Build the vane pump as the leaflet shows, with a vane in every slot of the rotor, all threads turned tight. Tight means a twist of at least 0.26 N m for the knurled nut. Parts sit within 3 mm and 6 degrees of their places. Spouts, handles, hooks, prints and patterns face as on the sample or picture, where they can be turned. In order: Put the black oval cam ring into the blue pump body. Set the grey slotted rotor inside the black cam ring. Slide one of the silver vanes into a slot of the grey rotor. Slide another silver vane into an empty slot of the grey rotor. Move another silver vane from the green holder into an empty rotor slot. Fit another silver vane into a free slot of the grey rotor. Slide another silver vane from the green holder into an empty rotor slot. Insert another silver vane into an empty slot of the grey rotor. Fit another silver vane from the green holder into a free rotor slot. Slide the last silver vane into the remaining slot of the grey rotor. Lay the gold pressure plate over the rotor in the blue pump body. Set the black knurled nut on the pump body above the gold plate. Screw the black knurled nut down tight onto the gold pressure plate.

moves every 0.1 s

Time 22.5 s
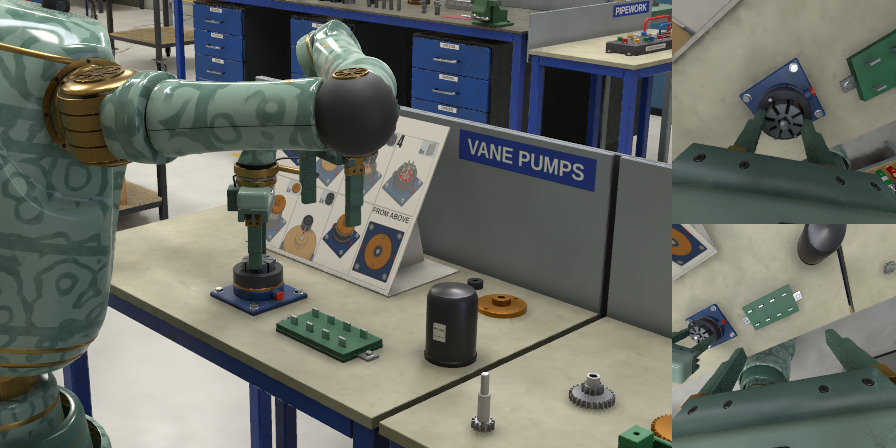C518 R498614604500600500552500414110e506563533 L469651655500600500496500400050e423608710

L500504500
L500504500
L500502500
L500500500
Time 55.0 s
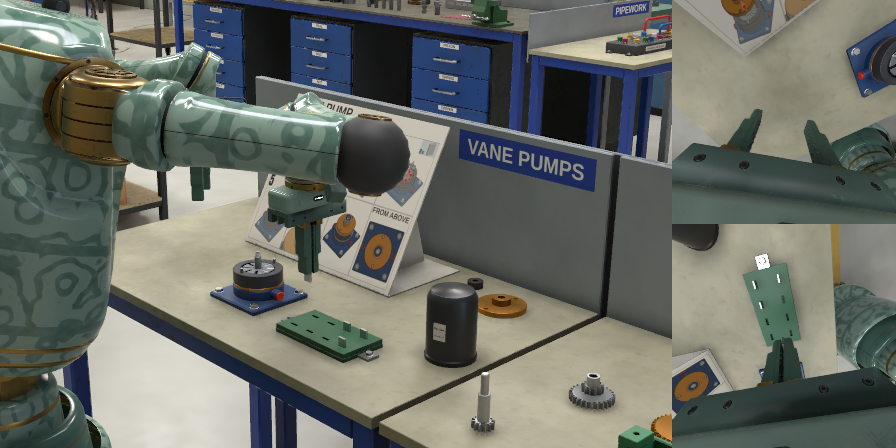C518 R489640620500600500426500432003e511579549 L441637701500600500496500400059e381594739

R473489544
R473491544
R473492544
R473492544
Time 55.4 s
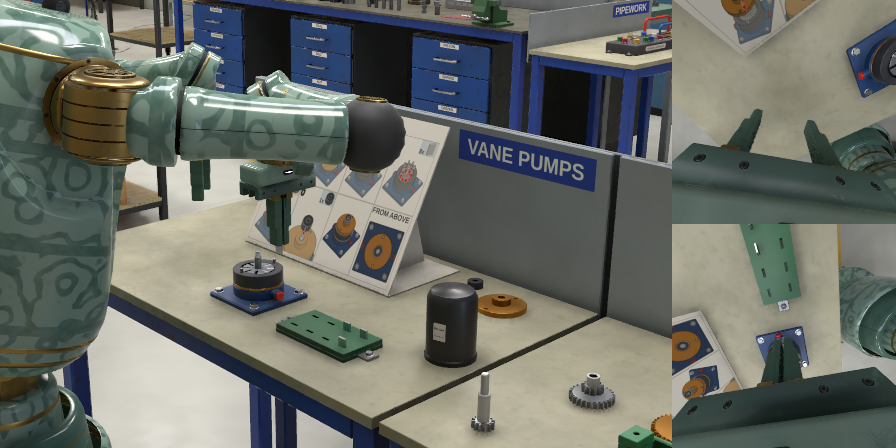C518 R477636640500600499426500432003e511578573 L441636701500600500496500400059e381594739

R473495543
R473500543e484507547
R477511536
R484526525
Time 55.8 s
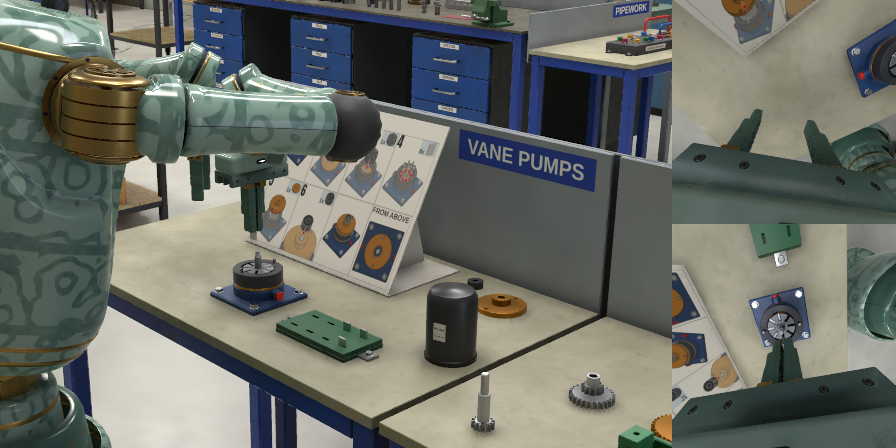C518 R467639656500600499426500432003e504581593 L441637701500600500496500400059e381594739

R492530513
R498524504
R500514500
R501506499
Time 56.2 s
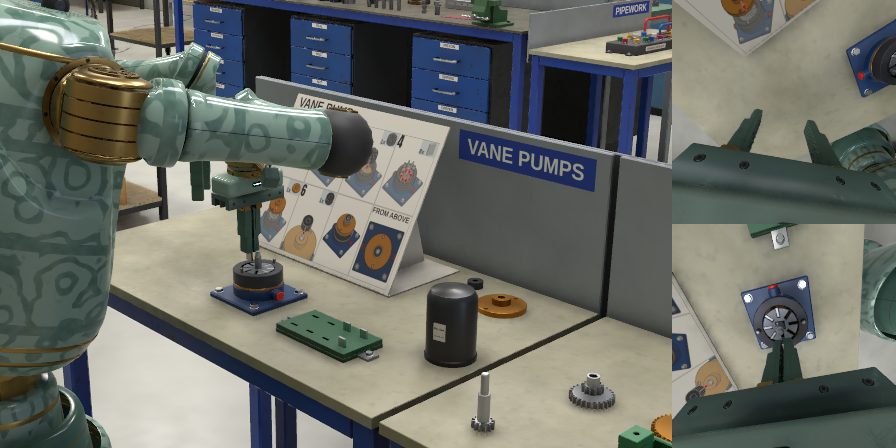C518 R466648658500600500426500432003e501587596 L441636701500600500496500400059e381594739

hold
R500500499
hold
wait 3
R500501500500503500500
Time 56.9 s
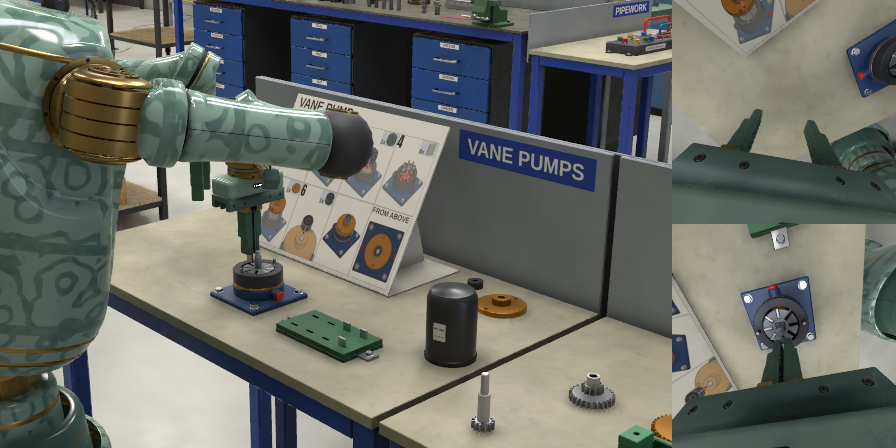C518 R466648658500600500426500432003e502587596 L441637701500600500496500400059e381594739

R500503500500506500500
R500504500
R500504500
R500505499
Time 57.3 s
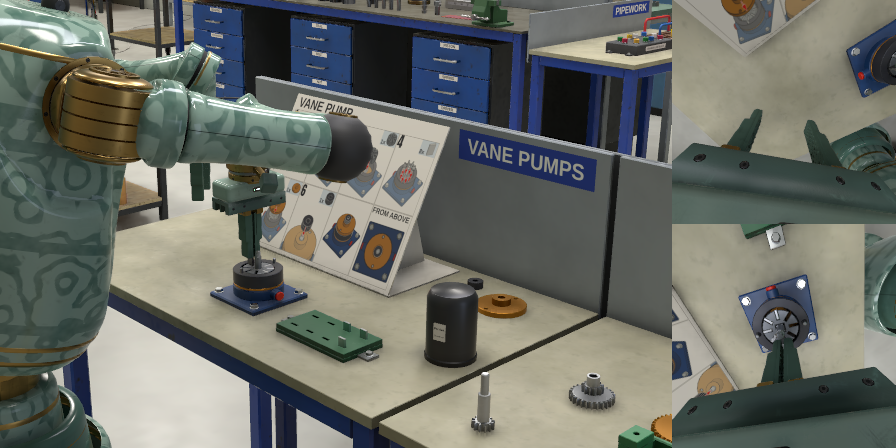C518 R466649658500600500423500436003e501588596 L441637701500600500496500400059e381594739

R499505499
R499504500
R500504500
R500504499
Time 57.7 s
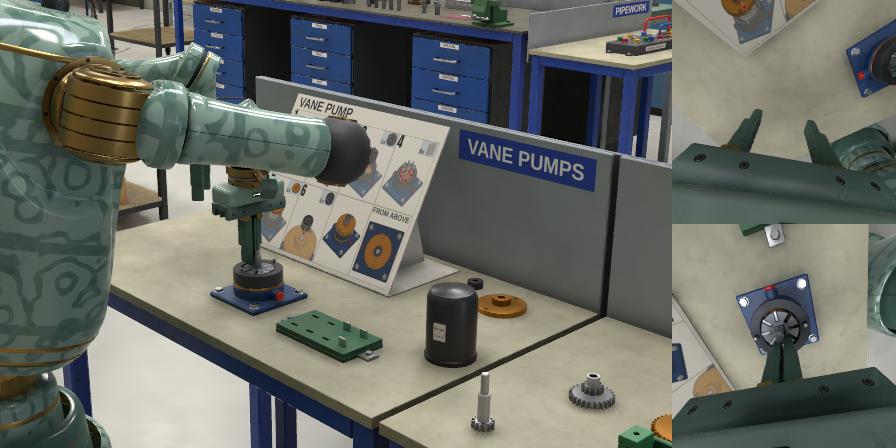C518 R466652658500600500423500436003e501590596 L441636701500600500496500400059e381594739

R500504499
hold
hold
R499500500500500500511
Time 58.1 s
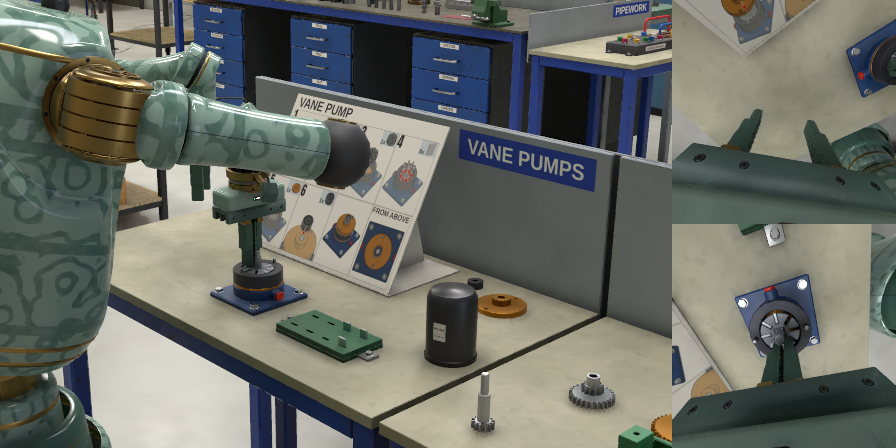C518 R466653658500600500423500436003e501590596 L441636701500600500496500400059e381594739

hold
hold
hold
hold
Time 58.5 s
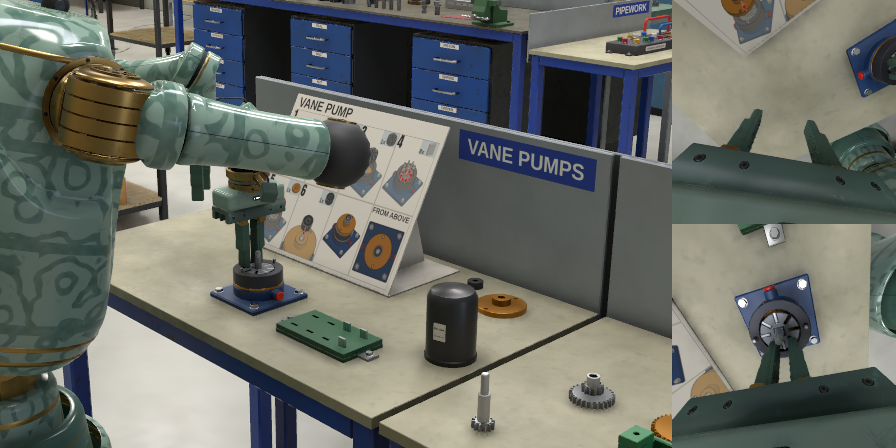C518 R466653658500600500423500436014e501590596 L441636701500600500496500400059e381594739

R501494499
R501485498
R504473495
R508461490500500500506
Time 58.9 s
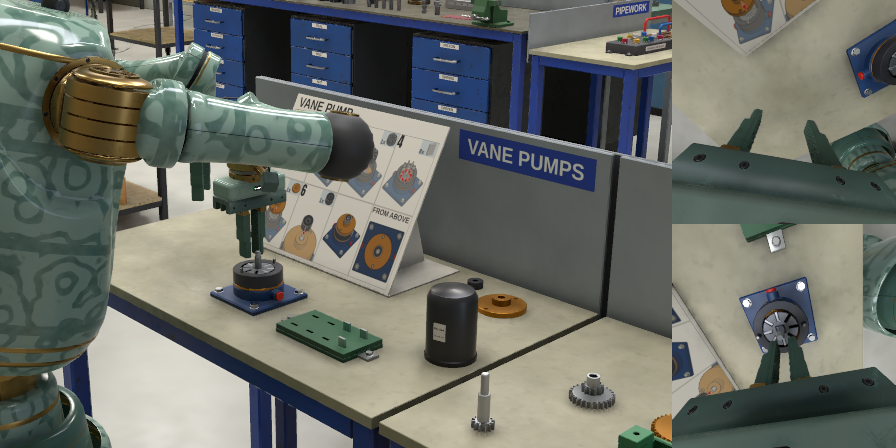C518 R467647657500600500423500436014e502586595 L441637701500600500496500400059e381594739

R512455486500499500500e512474485
R514452484e511473483
R517455480500499500500
R522459475
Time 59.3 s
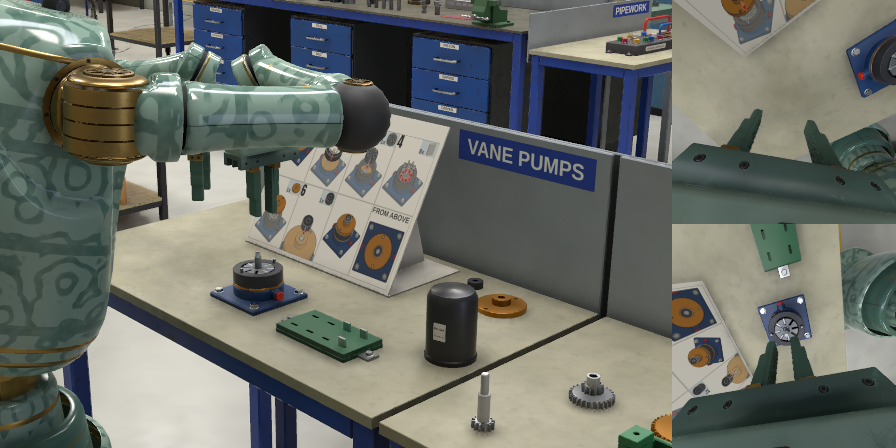C518 R473627650500600501424501435020e507574587 L441636701500600500496500400059e381594739

R527471468
R532485463499499500500
R534499460
R534509460
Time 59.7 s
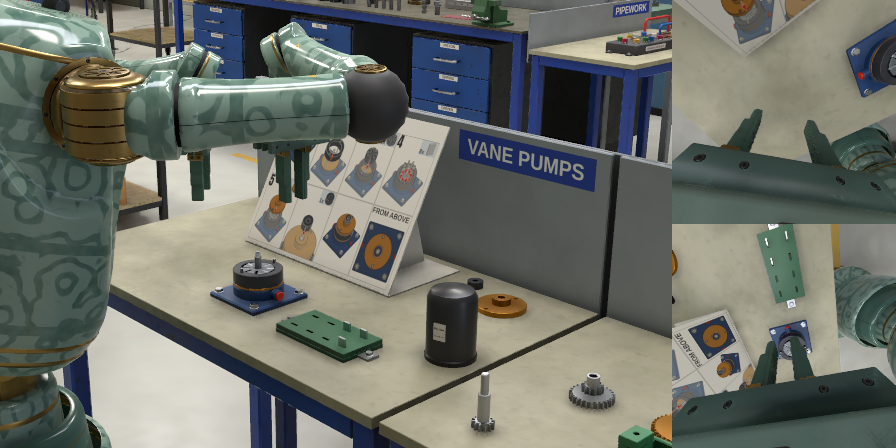C518 R486620636500600501425501434020e512568568 L441637701500600500496500400059e381594739

R534516460499499500500
R533519461
R529526466
R523536473500499500500
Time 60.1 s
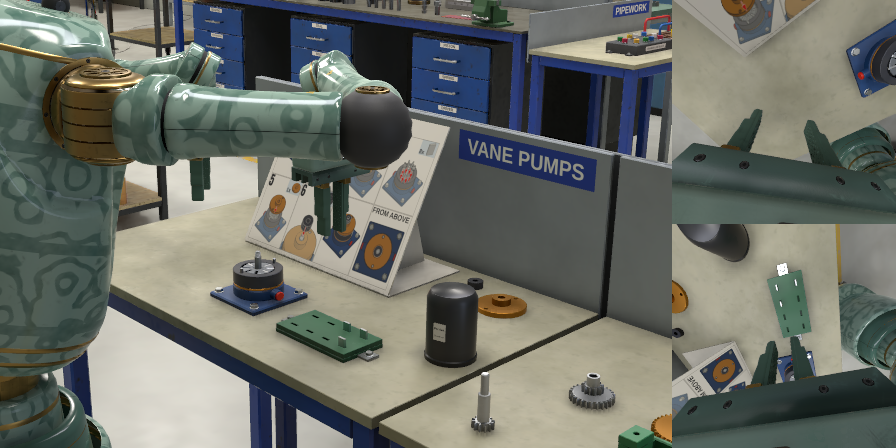C518 R500628620500600500425500434020e511572548 L441636701500600500496500400059e381594739

R515545482
R508550490
R503549496500499499500
R500545499
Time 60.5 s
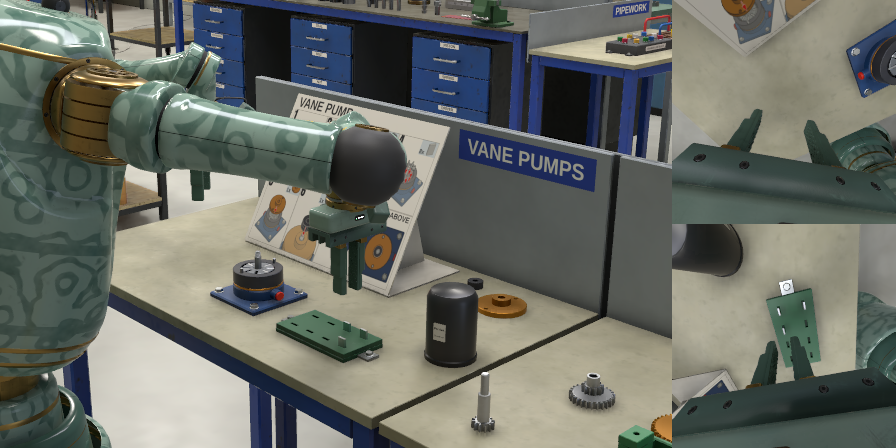C518 R505649614500600500426500432020e509581543 L441636701500600500496500400059e381594739

R499533500
R499521500
R499511500
R499505500
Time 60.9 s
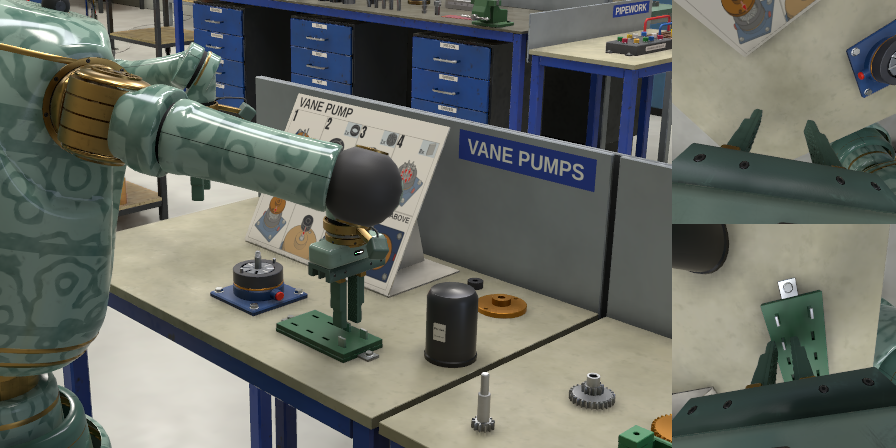C518 R505660614500600500426500432020e508587545 L441636701500600500496500400059e381594739

R500501500
hold
hold
R500499499500500500481
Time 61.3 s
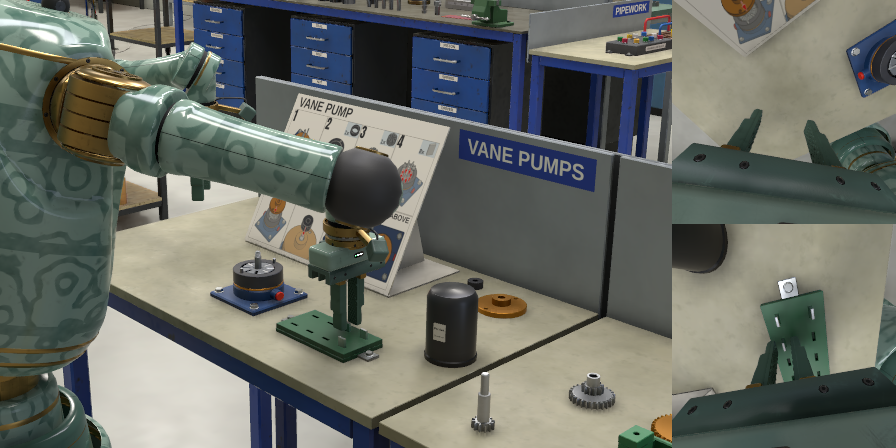C518 R505660615500600500426500432017e508587545 L441636701500600500496500400059e381594739

hold
hold
hold
R499498500
R499491500500499500500
